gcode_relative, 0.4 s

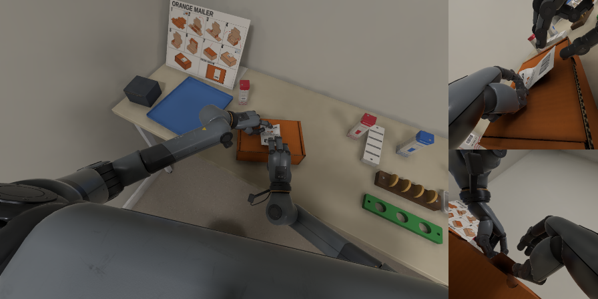R 472 -81 117, 91 9 -40, 39 11 91, 25, tips 17 27 123, 25 68 125, 6 68 125, -13 40 66. L 557 -15 63, 20 -29 -93, -53 77 -36, 0, tips 35 -78 95, 30 -112 120, 6 -40 65, -13 -38 59. Base. Camera 110 14 672, 49 10 -87, 21 -98 0

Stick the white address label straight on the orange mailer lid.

T1 G91 G1 X0.8 Y0.2 Z-0.6 A0.0 B0.0 C0.0 S25.8
T1 M100 (thumb) 0.1 -1.4 0.8
T2 G91 G1 X-0.3 Y0.5 Z-1.3
T2 M100 (index) 0.0 1.1 -0.2
